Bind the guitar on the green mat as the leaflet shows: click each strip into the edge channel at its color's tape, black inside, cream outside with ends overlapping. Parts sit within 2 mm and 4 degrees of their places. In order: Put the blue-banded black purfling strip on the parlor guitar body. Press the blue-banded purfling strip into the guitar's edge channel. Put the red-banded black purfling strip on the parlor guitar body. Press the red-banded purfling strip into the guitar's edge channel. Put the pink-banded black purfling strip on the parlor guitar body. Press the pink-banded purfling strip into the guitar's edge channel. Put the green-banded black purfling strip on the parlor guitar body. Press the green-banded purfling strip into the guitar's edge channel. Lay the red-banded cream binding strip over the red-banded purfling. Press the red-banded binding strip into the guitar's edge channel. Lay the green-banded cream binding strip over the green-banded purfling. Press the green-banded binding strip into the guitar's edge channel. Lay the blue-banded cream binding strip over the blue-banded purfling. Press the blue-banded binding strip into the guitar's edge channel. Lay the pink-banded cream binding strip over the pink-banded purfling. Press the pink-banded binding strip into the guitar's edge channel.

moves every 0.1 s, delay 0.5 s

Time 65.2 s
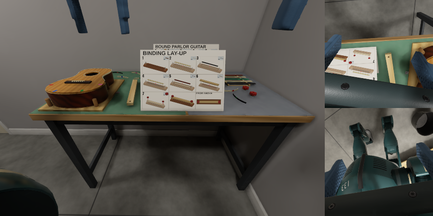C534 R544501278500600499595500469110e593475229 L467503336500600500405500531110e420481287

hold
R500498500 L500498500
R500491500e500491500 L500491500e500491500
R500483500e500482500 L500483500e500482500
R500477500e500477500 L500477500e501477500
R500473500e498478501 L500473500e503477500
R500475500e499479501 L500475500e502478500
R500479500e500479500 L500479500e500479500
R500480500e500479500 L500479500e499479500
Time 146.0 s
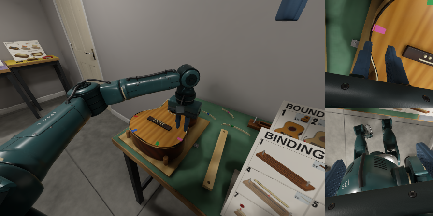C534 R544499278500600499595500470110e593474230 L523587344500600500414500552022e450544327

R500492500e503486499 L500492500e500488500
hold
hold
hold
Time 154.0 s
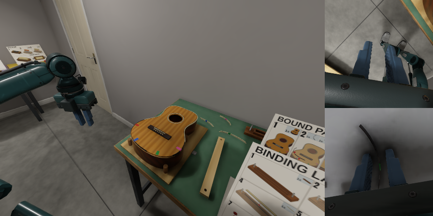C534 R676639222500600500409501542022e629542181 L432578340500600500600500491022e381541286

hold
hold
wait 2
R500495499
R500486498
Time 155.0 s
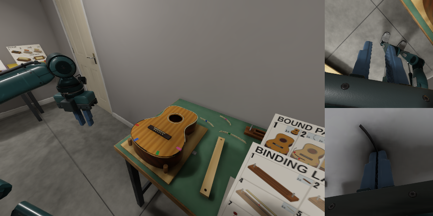C534 R676639222500600500409501542001e629542181 L432578340500600500600500491022e381541286

R483438492500495500500
R478440492500492500500
R473442492499490501500
R468444494499489501500e482494482
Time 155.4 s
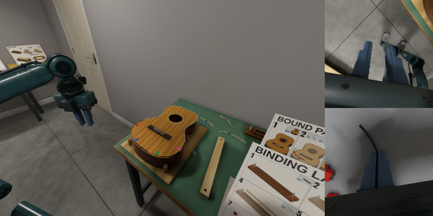C534 R675623221501600500409501542001e624538172 L432578340500600500600500491022e381541286

R462450500500488501500e484497485
R456457509500488501500e489499490
R451467520500486501500e496494498
R449478530500482501500e501488503
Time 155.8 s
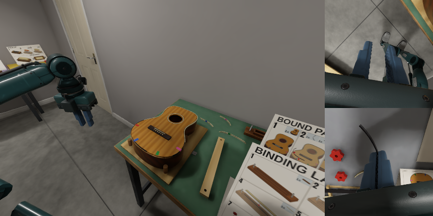C534 R667597218501600500406501533001e615535161 L432578340500600500600500491022e381541286

R448489537499480501500e511493511
R448496541499480501500
R449500543500480501500
R450501543500480501500
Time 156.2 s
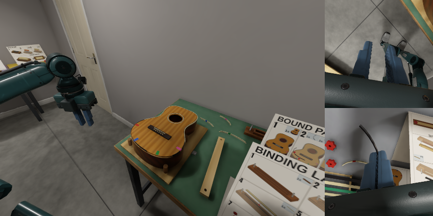C534 R651576219501600500401501517001e610533157 L432578340500600500600500491022e381541286

R449501543500480501500
R448501543501480501500
R449502542501480501500
R449502542500480501500
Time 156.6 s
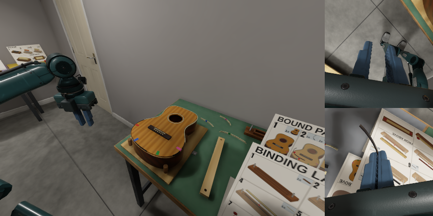C534 R629572235501600499401501489001e617532164 L432578340500600500600500491022e381541286

R449501542500481501500e520523591
R448501542500482501500e507516591
R447501541500482500500e497500585 Le500501500
R447502540500483501500e488485575 Le501501500
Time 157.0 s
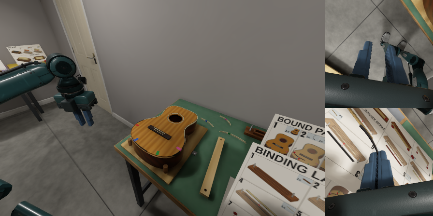C534 R608572253501600500408501460001e632538188 L432578340500600500600500491022e381541286

R448502540500483501500e482474566
R448503540501483501500e475477563
R448505539501483500500e469489562
R448507538500483501500e463499559
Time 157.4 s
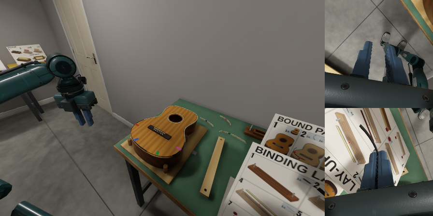C534 R586573270500600500423500437001e636544226 L432578340500600500600500491022e381541286

R447510538500483501500e459501554
R447513537501485501500
R447517536501488501500
R448521535501491501500
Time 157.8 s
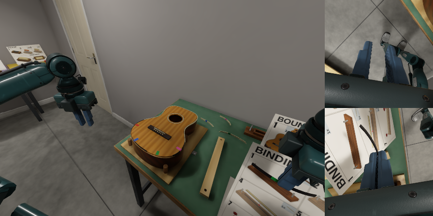C534 R561574289501600500443500418001e625536254 L432578340500600500600500491022e381541286

R449524533500492501500
R449527532500492501500
R451530530501493501500
R453534529501493501500
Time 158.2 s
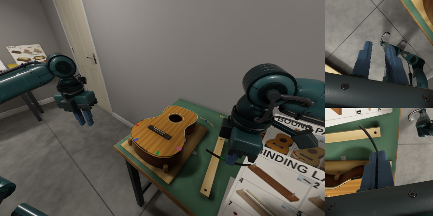C534 R542578303501600499461500408001e606537276 L432578340500600500600500491022e381541286

R458537526501494501500
R466538522501496501500
R475535517501498501500
R484529512
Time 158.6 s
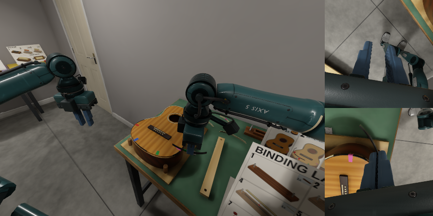C534 R520589316501600499472499404001e585541288 L432578340500600500600500491022e381541286

R491520508
R497510504
hold
hold
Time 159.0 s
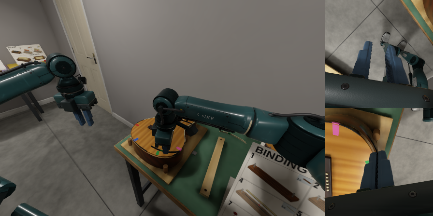C534 R503604326501600499479500402001e568548291 L432578340500600500600500491022e382541286

hold
R500504500500498500500
R500508501
R500509501500498500500
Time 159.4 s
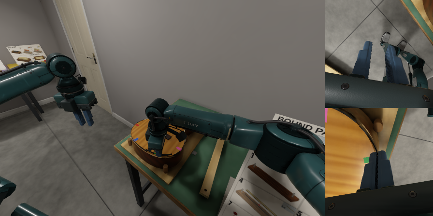C534 R499611328500600500480500402001e565551291 L432578340500600500600500491022e381541286

R500508502
R501505503
R501502503
R500500502
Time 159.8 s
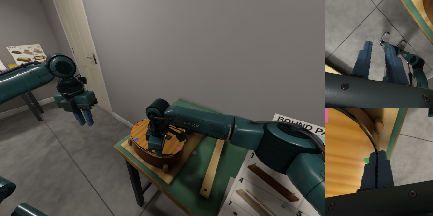C534 R500612328500600500481500402001e565552291 L432578340500600500600500491022e381541286

R500501501
R500502501
R500503501
hold
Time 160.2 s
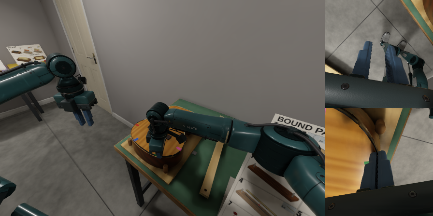C534 R500615329500600500482500402001e564553291 L432578340500600500600500491022e381541286

hold
hold
R499500500500500500521
hold
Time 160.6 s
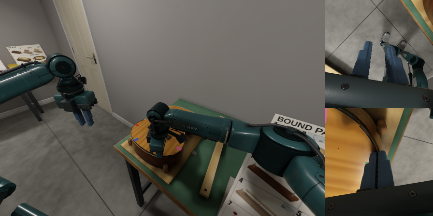C534 R500615330500600500482500402001e564553291 L432578340500600500600500491022e381541286

hold
hold
hold
hold
R501499501
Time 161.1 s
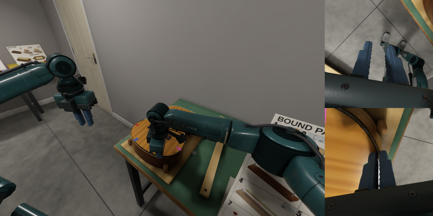C534 R500615330500600500482500402013e564553291 L432578340500600500600500491022e381541286

R501496502
R501495505
R501497509
R502500509
R501503506
R500505502
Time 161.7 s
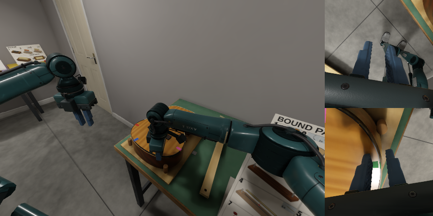C534 R500615330500600500482500402022e564553291 L432578340500600500600500491022e381541286

R500506500
R500505500
hold
hold
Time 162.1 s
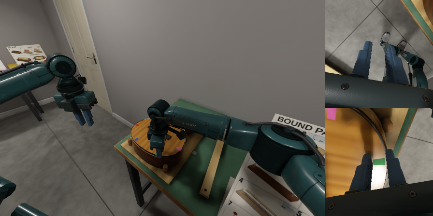C534 R500614333500600500482500402022e562553291 L432578340500600500600500491022e381541286

R500501500
R501495499
R505483495500502500500
R511471489500504500500
R521462481500508500500
R531456474500511500500
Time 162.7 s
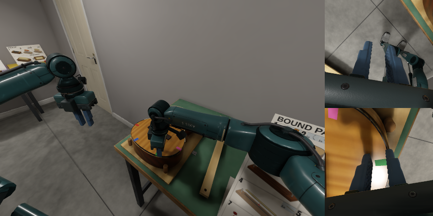C534 R500615334500600500482500402022e562553291 L432578340500600500600500491022e381541287

R540459468500513500500
R546466464500515500500
R549471463499516500500
R550473463499516500500
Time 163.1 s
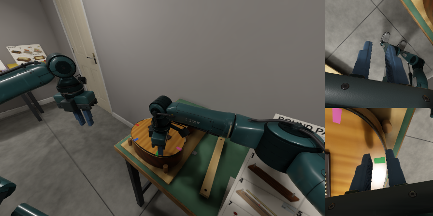C534 R504606330500600500478500402022e570548291 L432578340500600500600500491022e381541286

R551477462499516500500
R551481462499517500500
R552484461499523500500
R553487460499529500500
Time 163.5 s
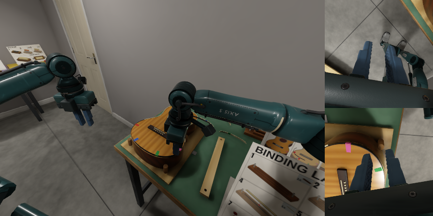C534 R521590317500600501459501409022e592541285 L432578340500600500600500491022e381541286

R554491459499532500500
R554495460499533500500
R553498460499533500500
R554499459499533500500
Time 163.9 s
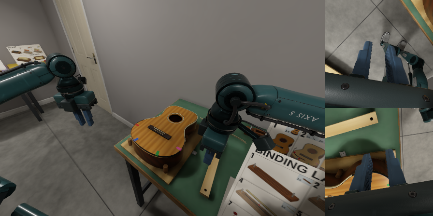C534 R542581301500600501438500422022e613537269 L432578340500600500600500491022e381541286

R554500459499533500500
R554501459499534500500
R553502458499534500500
R553501458499534500500
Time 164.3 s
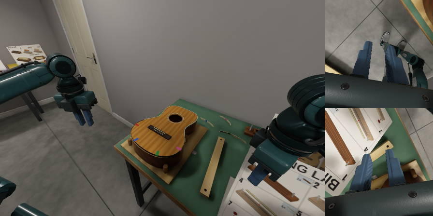C534 R565577284500600501409500458022e631538243 L432578340500600500600500491022e381541286

R553501458499534500500
R554501458499535500500e475506425
R554502458499534500500e471507436
R553503458500534500500e467502445
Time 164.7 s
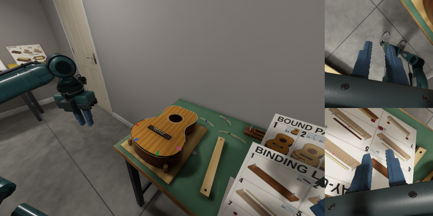C534 R587577267500600501400500506022e636540207 L432578340500600500600500491022e381541286

R553503457500534500500e464489452
R553502457499534499500e468484462
R554502458499534499500e474488473
R555503460500534499500e481495482
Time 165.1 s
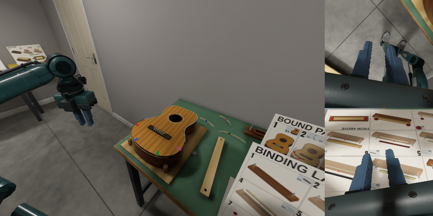C534 R610577249499600500415499553022e626542176 L432578340500600500600500491022e381541287

R557509465500534500500e491496492
R559514472500533500500e502498502
R561522484499527500500e514501513
R560529496500521499500
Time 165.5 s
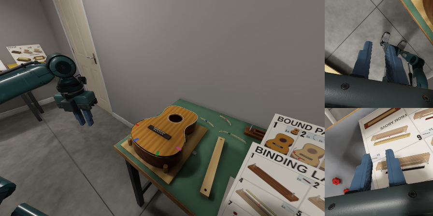C534 R632579231500600500451500587022e613538159 L432578340500600500600500491022e381541286

R557535508500519499500
R554538517499518499500
R549542523499518499500
R543545526500518499500
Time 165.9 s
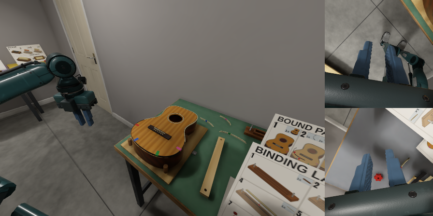C534 R656583218499600501496499600022e613538159 L432578340500600500600500491022e381541286

R536550529500515499500
R529552531500512499500
R519551530500508499500
R511546526500506499500
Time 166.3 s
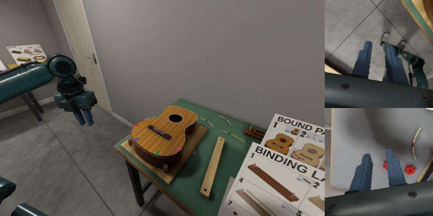C534 R681600223499600500527500596022e625539174 L432578340500600500600500491022e381541286

R506538521500504499500
R503530517500503499500
R501516509
R501505504
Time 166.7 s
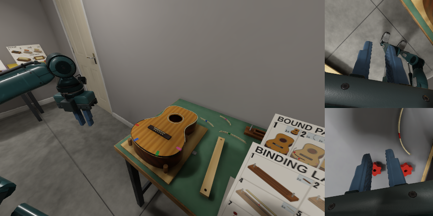C534 R693619233499600500544500590022e634544195 L432578340500600500600500491022e381541286

R501500500
hold
R499501500
R498506501500503500500
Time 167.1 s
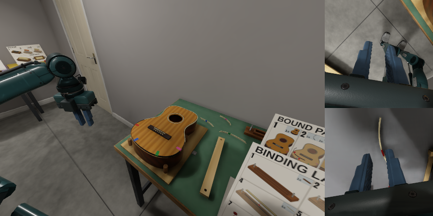C534 R695633241499600500548500587022e636549206 L432578340500600500600500491022e381541286

R497510502500506500500
R497512502
R499510501
R500506500
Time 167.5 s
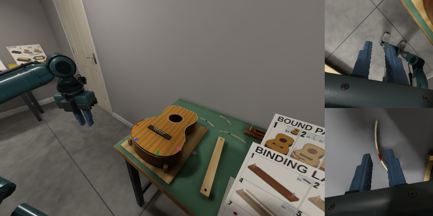C534 R695634242500600500548500587022e636549206 L432578340500600500600500491022e381541286

hold
hold
R500500500500500500478
hold
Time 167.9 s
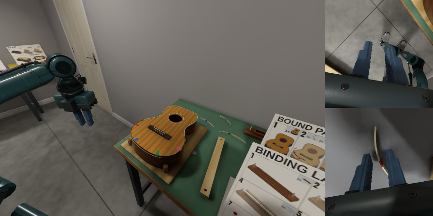C534 R694638242500600500553500585022e636551207 L432578340500600500600500491022e381541286

hold
hold
R500498500
R500490497
R499479494500499500500
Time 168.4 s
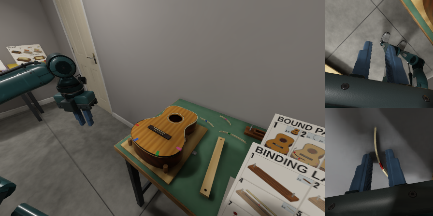C534 R694639242500600500553500585013e636551208 L432578340500600500600500491022e381541286

R498460488500498500500
R496443483500497500500
R490437478500494500500
R481440476500490500500
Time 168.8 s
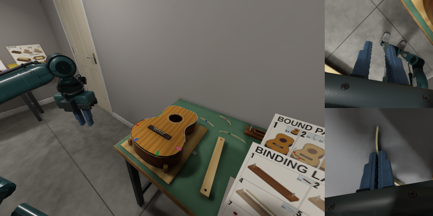C534 R694638242500600500553500585002e636550206 L432578340500600500600500491022e381541286

R472444474500486500500e481493453 Le500499500
R466448473499483501500e478498455
R461450472499481501500
R460452473499480501500
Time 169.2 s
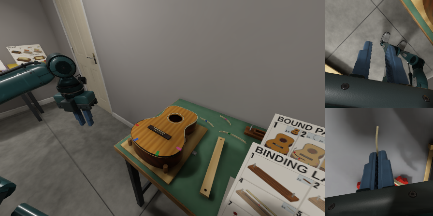C534 R693619237500600500550500587002e633543192 L432578340500600500600500491022e381541286

R458453475500480501500
R454454479500480501500e473489469
R449460490500478501500e473477474
R443466502499475501500e474464481
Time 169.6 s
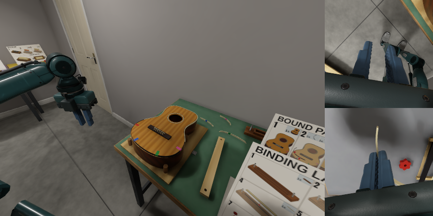C534 R680595226501600500530500595002e624540172 L432578340500600500600500491022e381541286

R440477518499468501500e481467490
R441488531499461501500e493477499
R443498539500457501500
R445503543500456502500
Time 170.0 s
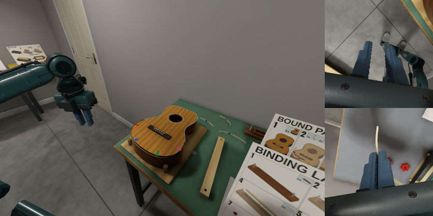C534 R662576216501600501502499600002e612536159 L432578340500600500600500491022e381541286

R445504545500456502500
R445505545500457501500
R446505545500458501500
R446505545500457501500
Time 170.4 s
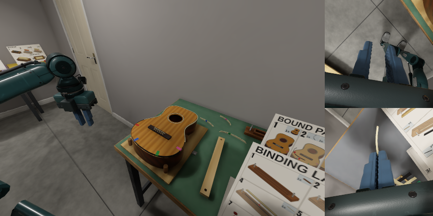C534 R638567225502600499454501589002e609526157 L432578340500600500600500491022e382541286

R447505544500457501500
R448505542500459501500e530537595 Le500501500
R448504542499457501500e517529600
R449503542500454500500e502510593
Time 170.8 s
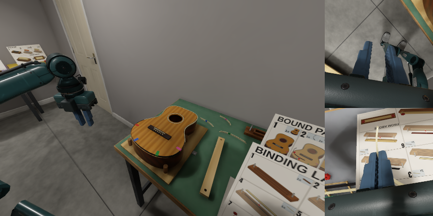C534 R615569243502600500411501545002e623531173 L432578340500600500600500491022e381541286

R450503541500453500500e493495581
R451503540500454501500e486483569 Le500500500
R452504539500454501500e481476560
R451505540500453501500e475471556
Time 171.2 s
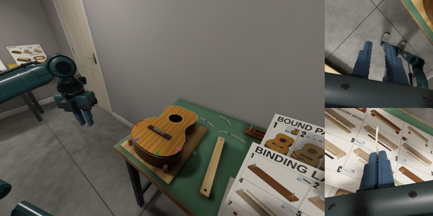C534 R593571261501600500401501485002e636545212 L432578340500600500600500491022e381542286

R452507540500453501500e470482554
R453509541501454501500e465497553 Le501498499
R454513541501454501500e462508550
R454517541500454501500e460511545
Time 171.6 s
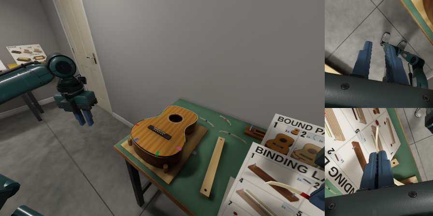C534 R572572278501600499433500426002e631539243 L432578340500600500600500491022e381542287

R454522542500457501500e457512540
R455526544500460501500
R457532544500462501500
R459534543501463501500
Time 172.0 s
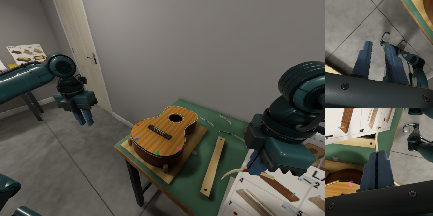C534 R552575295501600500496500400002e616535266 L432578340500600500600500491022e381542286

R463535540501466501500
R468533536501469501500
R474529530500474501500
R480523523500480501500
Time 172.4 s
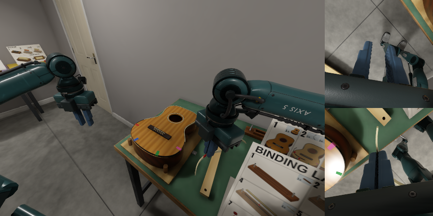C534 R531586315501600499561498421002e597540282 L432578340500600500600500491022e382542286

R488513514500488501500
hold
R500502502
hold
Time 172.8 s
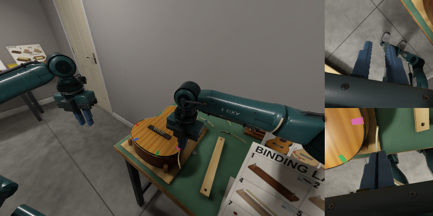C534 R518598329501600500588499452002e579546289 L432578340500600500600500491022e382542286

R500501500500500501500
hold
R501500500
hold
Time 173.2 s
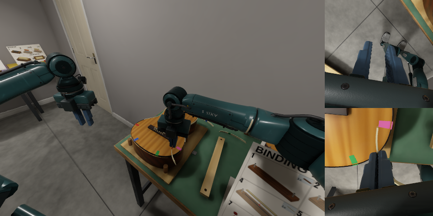C534 R513603333501600500594499466002e574547290 L432578340500600500600500491022e381542287

hold
hold
B500503499
B501506497
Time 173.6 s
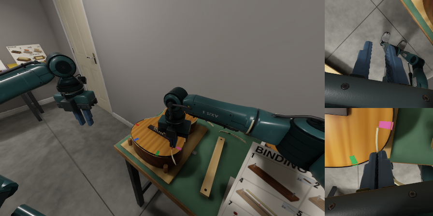C534 R513603333500600500594500466002e575548290 L432578340500600500600500491022e381542287

B502510495
B502513493
B502517491
B502520490
B503523489
